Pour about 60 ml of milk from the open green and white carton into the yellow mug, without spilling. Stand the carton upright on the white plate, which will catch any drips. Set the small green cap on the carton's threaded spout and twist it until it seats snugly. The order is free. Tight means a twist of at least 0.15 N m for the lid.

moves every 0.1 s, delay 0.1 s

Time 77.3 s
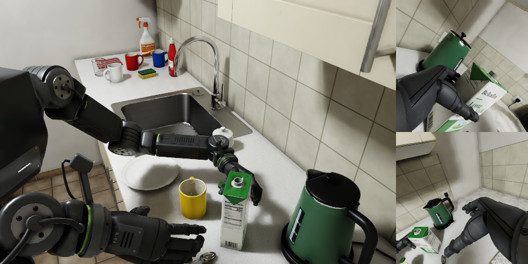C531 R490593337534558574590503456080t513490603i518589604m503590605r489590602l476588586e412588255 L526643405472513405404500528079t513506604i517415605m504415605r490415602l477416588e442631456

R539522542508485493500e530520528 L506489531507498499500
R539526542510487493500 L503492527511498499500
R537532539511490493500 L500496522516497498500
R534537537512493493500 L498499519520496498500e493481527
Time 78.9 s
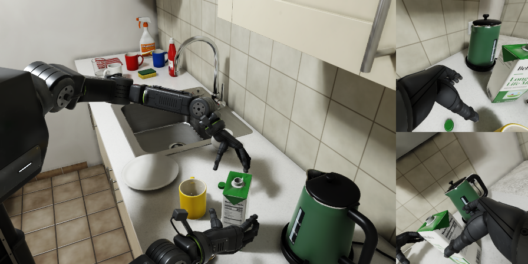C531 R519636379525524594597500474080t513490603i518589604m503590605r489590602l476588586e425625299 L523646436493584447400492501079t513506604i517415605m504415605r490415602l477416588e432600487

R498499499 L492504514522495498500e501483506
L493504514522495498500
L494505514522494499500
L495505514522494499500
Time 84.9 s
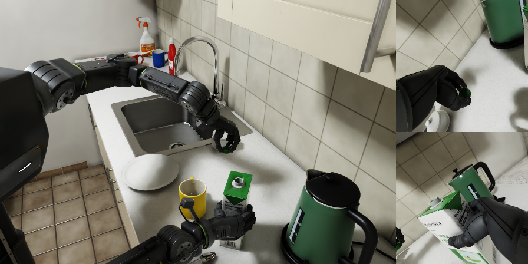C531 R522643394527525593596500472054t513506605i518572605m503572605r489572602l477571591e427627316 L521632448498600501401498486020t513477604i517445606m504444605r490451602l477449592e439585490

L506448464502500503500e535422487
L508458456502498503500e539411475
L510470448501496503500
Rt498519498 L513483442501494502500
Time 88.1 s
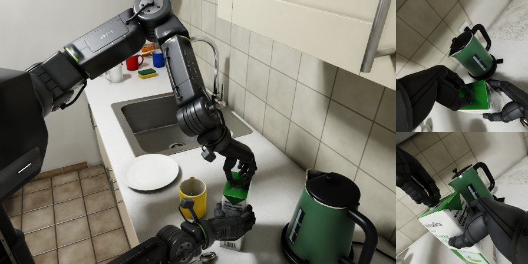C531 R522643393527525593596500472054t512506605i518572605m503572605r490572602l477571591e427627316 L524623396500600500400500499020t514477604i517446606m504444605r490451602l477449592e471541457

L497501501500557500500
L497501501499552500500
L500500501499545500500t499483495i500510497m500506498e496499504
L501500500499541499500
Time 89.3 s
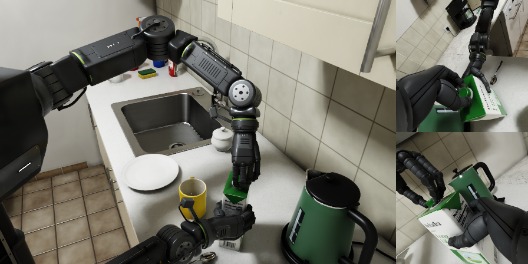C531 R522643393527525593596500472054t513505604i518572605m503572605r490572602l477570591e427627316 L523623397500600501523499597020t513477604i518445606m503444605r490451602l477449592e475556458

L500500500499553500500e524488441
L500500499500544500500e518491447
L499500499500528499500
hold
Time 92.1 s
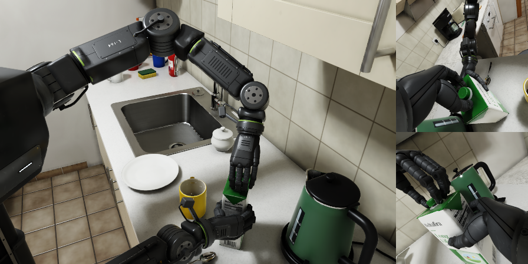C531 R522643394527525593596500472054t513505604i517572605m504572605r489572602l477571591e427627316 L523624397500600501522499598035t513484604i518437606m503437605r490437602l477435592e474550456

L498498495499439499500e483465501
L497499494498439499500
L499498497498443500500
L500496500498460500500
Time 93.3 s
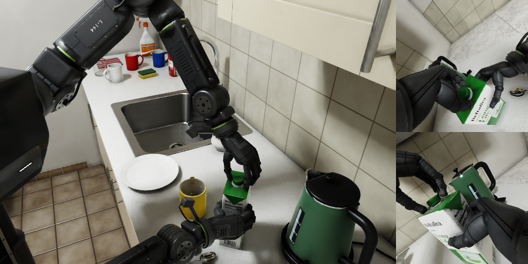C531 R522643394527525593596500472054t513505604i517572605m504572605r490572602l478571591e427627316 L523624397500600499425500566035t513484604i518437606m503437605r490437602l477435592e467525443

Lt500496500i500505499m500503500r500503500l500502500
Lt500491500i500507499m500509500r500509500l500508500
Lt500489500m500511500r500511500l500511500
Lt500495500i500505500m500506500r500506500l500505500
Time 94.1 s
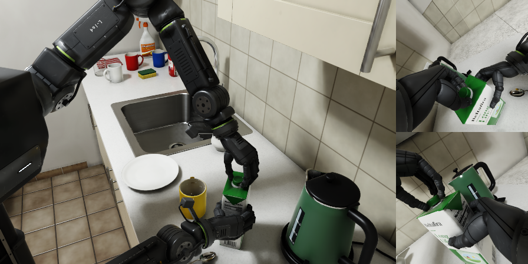C531 R522643394527525593596500472054t513505604i517572605m504572605r490572602l478571591e427627316 L523624397500600499425500566021t513477604i518444605m503444605r490449603l477447592e467525443

L499499499500502500500t503469486i499517494m500511496
L498499498500512500500t502477491i500514496m500510497
L498499498500524500500t501478491e503545555
L498500500500537499500
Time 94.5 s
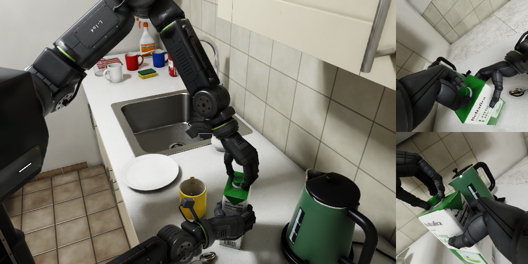C531 R522643394527525593596500472054t513506604i517572605m504572605r490572602l478571591e427627316 L523624396500600499427500569019t514475604i517443605m503444605r490449603l477447592e467526445

L500500504500545499500t501477491
L501499506500550499500t502474489i499515495m501510496e508569534
L501499505500552499500t502471487i498516494m501511496e513547507
R499500497 L499499500499553500500t502468484i498518493m501512495
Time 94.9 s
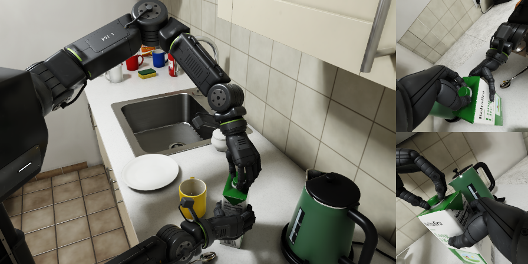C531 R522643394527525593596500472054t513506604i517572605m504572605r490572602l478571591e427627316 L523624397500600501474499597019t514475604i519444605m502444605r490449603l477447592e469552465

L498499498499553500500t502469485
L498499498499549500500i499519493m502513495e523507467
L498498499499543500500e521497463
L499498499499534500500t501471486e518493464
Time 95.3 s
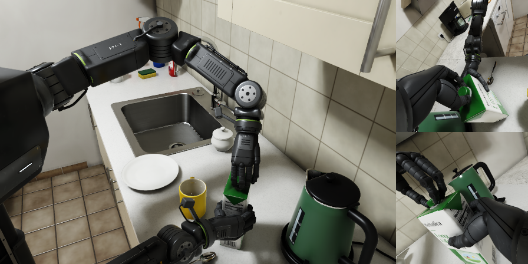C531 R523643394527525593596500472054t513505605i517572605m504572605r490572601l478571591e427627316 L523624397500600500533500594018t514474604i518444605m502443606r490449603l477447592e476556456

Rt496519498i501490500l499498501 L499499499500527500500t500474488i499517494m502513495e514493468
L499499499501523500500t499481493i499512496m501511496e512494470
L498500499501521500500t499480492i499513496e510494471
L498500499501521499500t499476490i498514495m501512495e510495471
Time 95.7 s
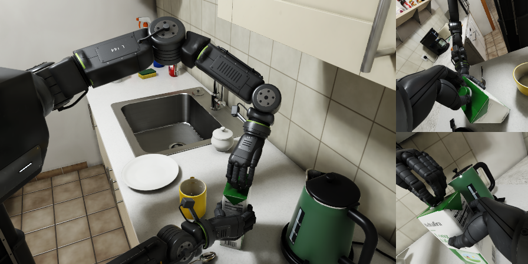C531 R523643394527525593596500472054t513505604i518572606m504572605r490572601l477571592e427627316 L524624397500600499561501579018t515474604i519444605m503443606r490449603l477447592e480554447

L499500499500520499500t498473488i498516494e508495472
Rl500499500 L498500499500517499500t498471487i499518494m502513495
Lt498470486i499519493
Lt497470486
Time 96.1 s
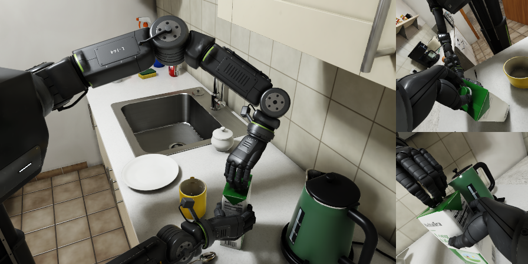C531 R523643393527525593596500472054t513505605i518572606m504572605r490572601l477571592e427627316 L523624397501600499577500564017t517474604i518444605m503444605r490449603l477447592e482552440

L498501500501502500500t496471486
hold
hold
Lt495472486i501519493
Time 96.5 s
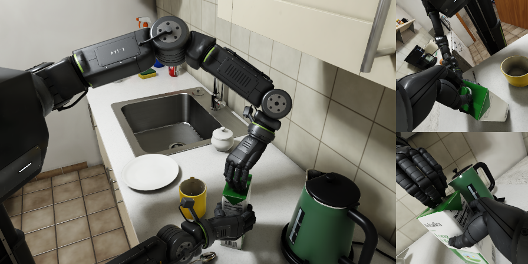C531 R523643394528525593596500472054t512505604i518572606m504572605r490572601l477571592e427627316 L523624398500600499578500562017t517474604i516444605m503444606r490449603l477447592e482552440

hold
Lt496485495i500510498m501507498
Rt498519498i499491499l501498500 Lt500500501i498500500m500501500
Lt500501500i498499500m500499500r500499500l500499500
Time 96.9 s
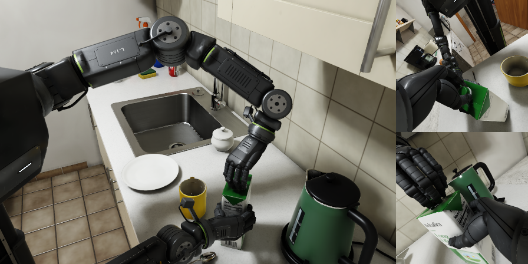C531 R523643394528525593596500472054t512505604i518572606m504572605r490572601l477571592e427627316 L523624397500600499579500562018t517474604i518444605m503443606r490449603l477447592e482552440

Lt500501500i499498500m500498500r500498500l500498500
R498499499 Lt499501499i499498500m500498500r500497500l500497500
Lt499502500i500497500m500497500r500496500l500496500
Lt498508500i500493500m500494500r500491500l500490500
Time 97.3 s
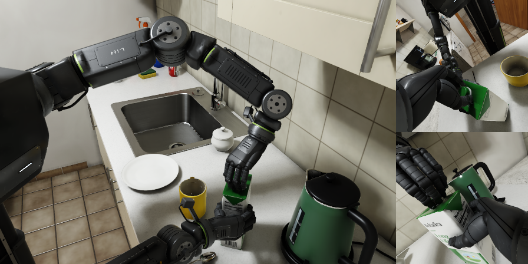C531 R523643394527525593596500472054t512505604i518572605m504572605r490572601l477571591e427627316 L523625397500600499579500562023t518476604i516441605m503442606r490448603l477445592e482552440

Lt497507501i501494500m501494500r500491500
Lt496508500i501498500m501495499r500493500
Lt495505500i501502500m500499499
L498499499500495500500t496504500m500501500
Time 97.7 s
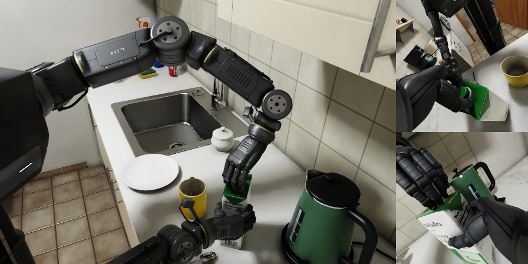C531 R523643394527525593596500472054t513505604i518572605m504572605r490572601l477571591e427627316 L523625397500600500579500562036t514484604i517436605m504435605r490438603l477436592e482552439

L498499499500486500500t498501500m500502500e497502513
L498499499500476500500
L498499500500468500500t501499500m500501500e489503532
L498499499499466500500t501498500
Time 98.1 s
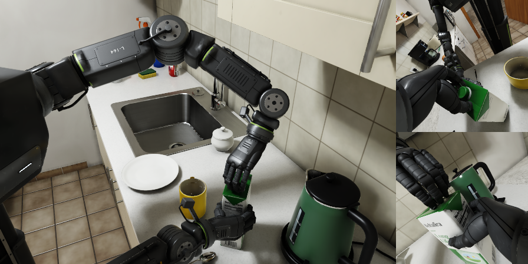C531 R523643394527525593596500472054t512505604i518572605m504572605r490572601l477571591e427627316 L523625397500600500570500571036t511486604i517438605m504437605r490437603l477435592e481552443

L498499499499467500500t501498500
L498498498499475500500
L498499498500485500500
Rt499520498i500491500r499498501 Lt501499500
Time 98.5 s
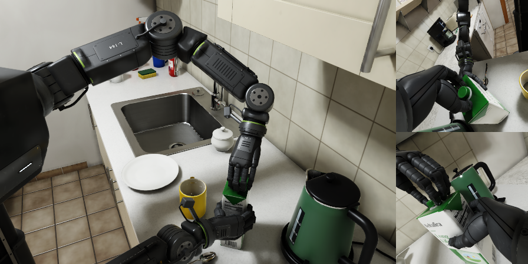C531 R523643394527525593596500472054t512505604i518572605m504572605r490572601l477571591e427627316 L523625397500600500539500592035t512485604i517438605m504437605r490437603l477435592e477551453

hold
hold
L498499500t501498500i500503500m500503500r500504500l500502500
Lt500492500i500509500m500508500r500509500l500508500
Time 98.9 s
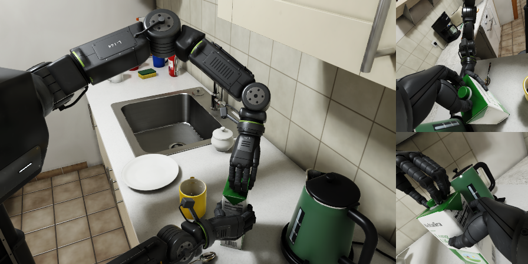C531 R523643394527525593596500472054t513505604i518572605m504572605r489572602l477571591e427627316 L523625397500600500534500594034t512484604i517438605m504437605r490437603l477435592e476551454

Lt500496500i500504500m500503500r500506500l500506500
Lt501489498i500505499m500502499r500505499l500506500
Lt502479493i500510496m500504498
Lt503476491i500512496m500505498r500501500
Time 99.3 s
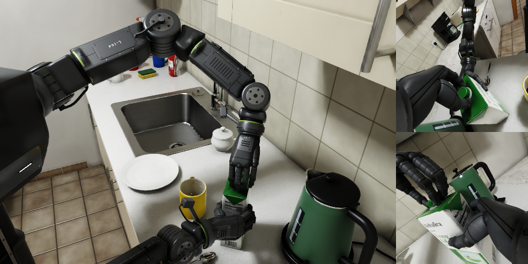C531 R523643394527525593596500472054t513505604i518572605m504572605r489572602l477571591e427627316 L523625397500600500534500594023t513478604i517443605m504442605r490445602l477443592e476551454

L499499499500501500500t502479492i500512496m500506498
L499499499500507500500t502478492i499515496m500509498r500502500l500502500
L499500499500512500500r500503500
L499500499500512499500m501510497r500503500l500503500
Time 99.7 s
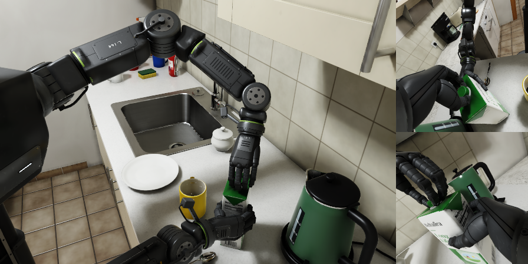C531 R523643394527525593596500472054t513505604i518572605m504572605r489572602l477571591e427627316 L523625397500600500536500593019t514474603i518444605m503442605r490446602l477444592e476551454

Lt500478492i499515495
Lt499475490i500517494m501510497
Lt499472487i500519493m501511496
Lt500469485i499521492
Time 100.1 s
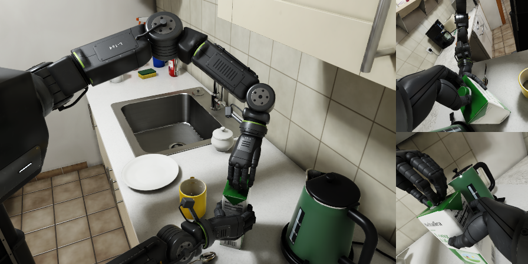C531 R523643394527525593596500472054t513505605i518572605m504572605r489572602l477571591e427627316 L523625397501600499545500589019t516475603i517444605m503443605r490449602l477447592e478552452

Lt499469485m501512495
L498500499500504500500t499468485i499522492m501513495r500502500l500501500
L498500499500510500500
L499501499500512500500
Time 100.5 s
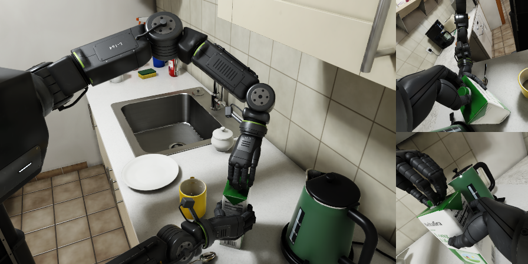C531 R523643394527525593596500472054t513505605i518572605m504572605r489572602l477571591e427627316 L523625397501600499546500589018t515474603i517444605m503443605r490449602l477447592e478552452

L499501499500509500500t498472487i497518493
L499501499500505500500t496477490i497513495m501513495
Lt496478491
hold
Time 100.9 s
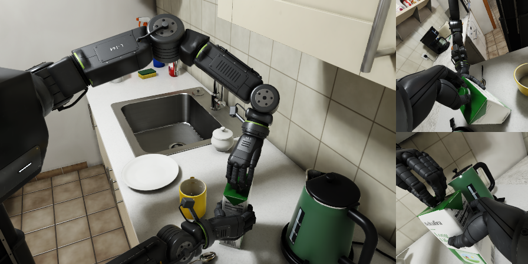C531 R523643393527525593596500472054t514506605i518573605m504573605r489572602l477571591e427627316 L523624397501600499555500583016t515473603i518447605m503442606r490450602l477448592e479553450

Rt497519498i500489499r501498500 Li498513495
L499501499500501500500
L499502499500507500500
L499502499500512500500t497476490
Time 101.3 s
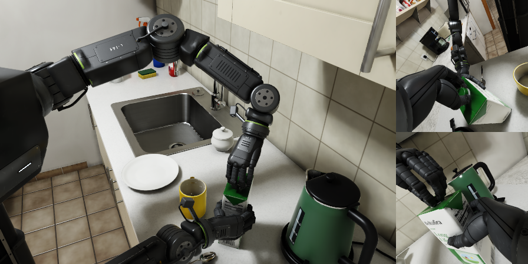C531 R522643394527525593596500472054t515506605i518573605m504572605r490572602l478570591e427627316 L523624397501600499556500583016t514474604i518447605m503442606r490450602l477448592e479553449

Rt495519498m500495499 L499501499500512500500i499514495m501513495r500503499e506502487
hold
Lt496475489r500502499
hold
